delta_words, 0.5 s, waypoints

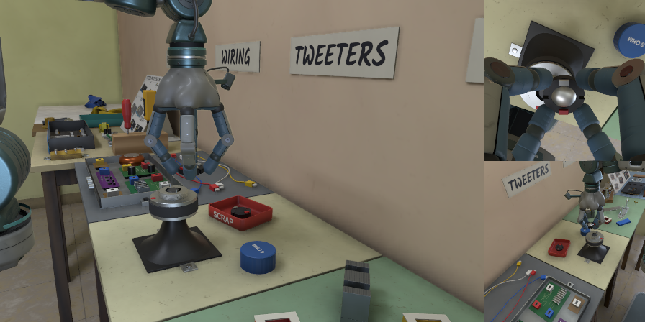R -84 163 598, 1 100 1, 9 1 -100, 38, tips 0 -30 157, 29 0 157, 0 28 157, -29 0 156. Base. Camera 318, 0 25 97, 100 -1 0

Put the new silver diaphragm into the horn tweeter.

R left 32 down 20 cw 23 close 14t500509496i485500494m500484493r514500494 B500500500
